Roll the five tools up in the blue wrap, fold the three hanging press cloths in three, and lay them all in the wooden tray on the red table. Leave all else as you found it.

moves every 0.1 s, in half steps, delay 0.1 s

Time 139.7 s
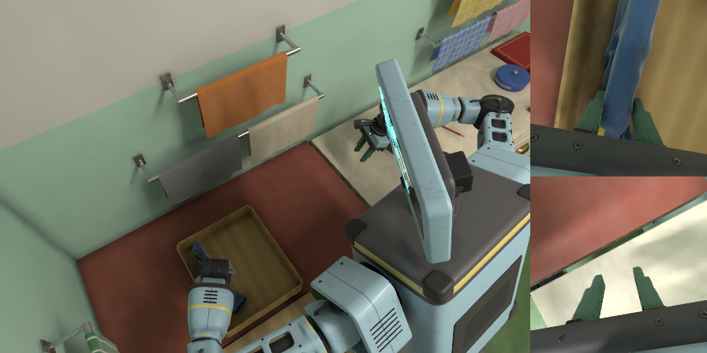C556 R580781460468594490470500595040e674726457 L455800350487597521585500553035e469720266

L500500502500500502522
hold
L502500500500500500500
hold
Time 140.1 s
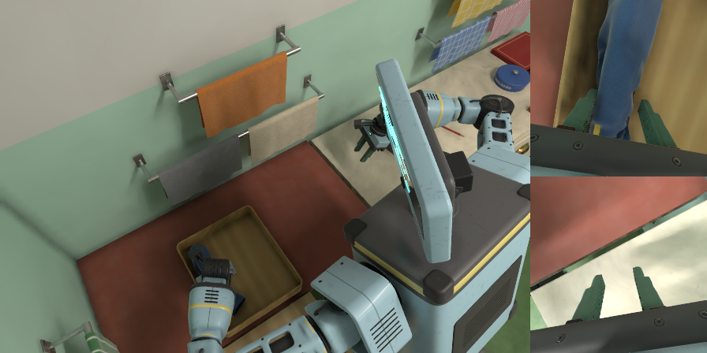C556 R580781460468594490470500595040e674726457 L455800350487597521585500553057e469720266

L500498498500500500504
L500492498
L502484498
L503470494
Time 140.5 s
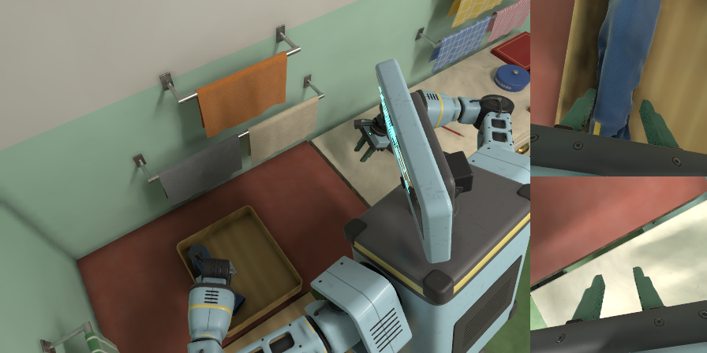C556 R580781460468594490470500595040e674726457 L455799350487597521585500553061e469720265

L505454492
L509442489
L509438487
L509444489
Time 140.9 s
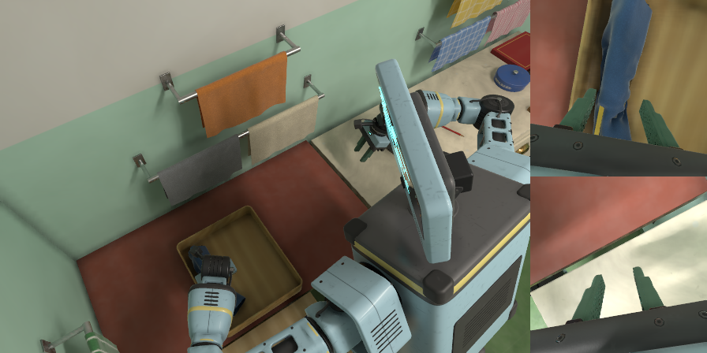C556 R580781460468594490470500595040e674726457 L457786347486597521585501553061e472715261

L511454491
L508476495
hold
L500500500
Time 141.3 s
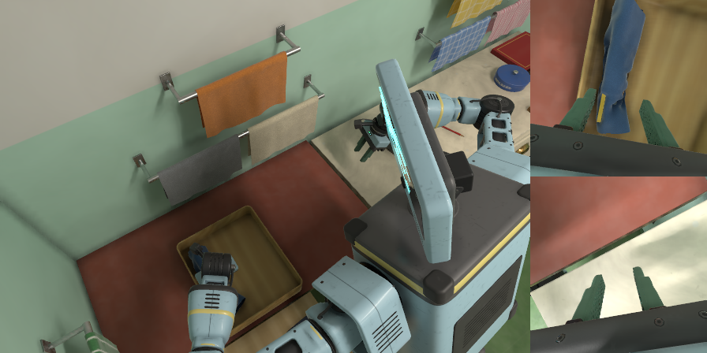C556 R580781460468594490470500596040e674726457 L458780346487597521585500553061e473712259

hold
L498500502500500500503
L487498509502502500500
L475496518506506501506
L462496529508508503500
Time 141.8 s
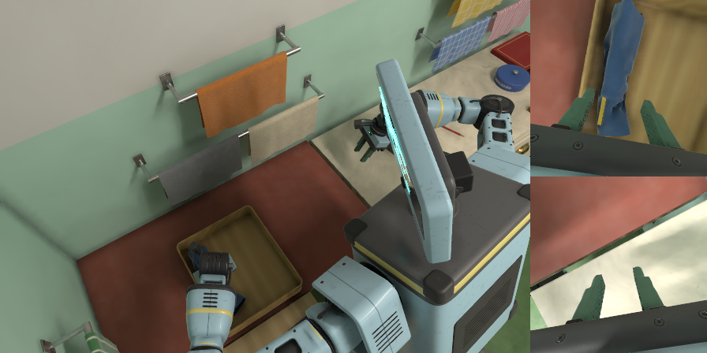C556 R580781460468594490470500595040e674726457 L455780348487596523586500551070e472713260

L453496536510510505506
L447494539513510507500
L447492539513510507505
L449494539512510505500
